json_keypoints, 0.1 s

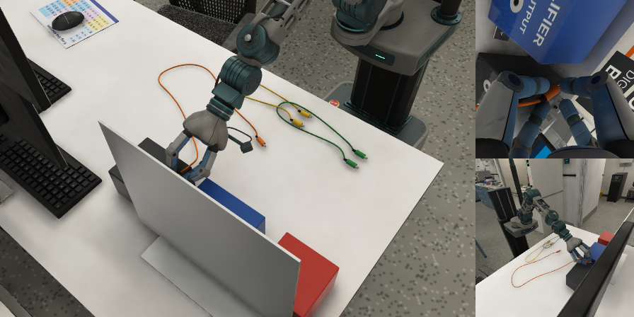R 886 5 114, 83 1 -55, 54 -22 81, 26, tips 0 -23 158, 23 0 157, 0 22 157, -23 0 157. Camera 1213 536 994, -41 -42 -81, -68 74 -4
{"arm": {"points": [786.3, 3.9, 180.2, 873.8, 10.2, 95.1, 898.8, -0.2, 132.6], "thumb": [0.0, -23.0, 157.7], "index": [22.8, 0.0, 157.3], "middle": [0.0, 22.3, 157.2], "ring": [-22.9, 0.0, 157.2]}}

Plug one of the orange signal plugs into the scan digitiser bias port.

{"arm": {"points": [786.1, 3.0, 179.7, 873.7, 9.0, 95.0, 898.1, -1.1, 131.5], "thumb": [0.0, -20.1, 157.2], "index": [20.3, 0.0, 157.3], "middle": [0.0, 20.3, 157.2], "ring": [-20.9, 0.0, 157.2]}}
